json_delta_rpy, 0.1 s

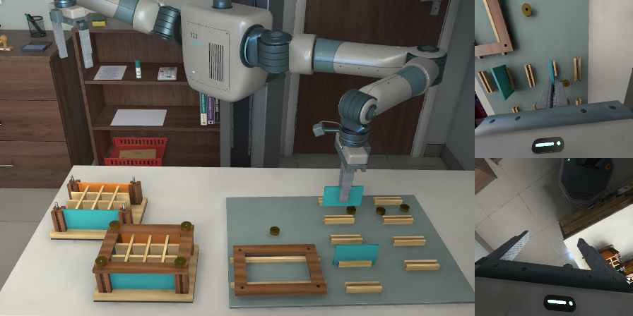R 452 -270 311, 0 0 -100, 0 100 0, 128. L 281 619 95, 0 0 -100, -74 -67 0, 5. Base. Camera 1204 1005 801, -66 -53 -52, -63 77 1

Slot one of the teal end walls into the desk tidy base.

{"left": {"position": {"x": 2.0, "y": -2.6, "z": 21.7}, "grip": 0.00}}
